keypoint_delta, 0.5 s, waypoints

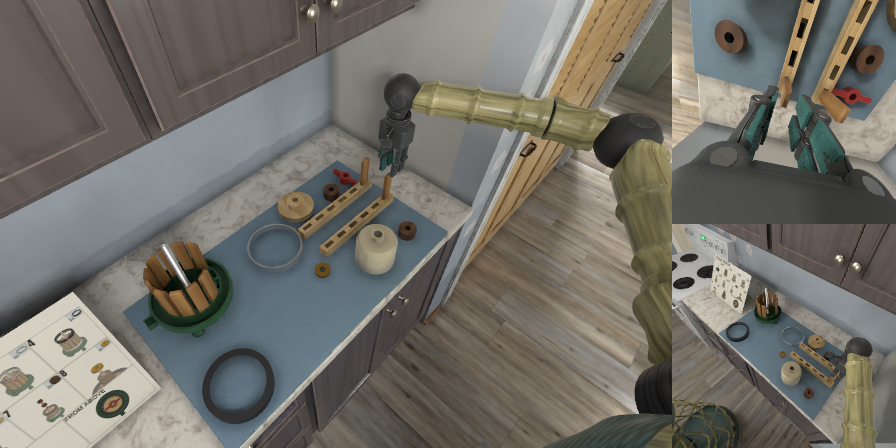R 160 749 819, 1 100 0, -72 1 69, 26. Base. Camera 923, 0 78 63, 100 0 0

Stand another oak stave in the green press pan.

R500532501500499500501499500 B500500500
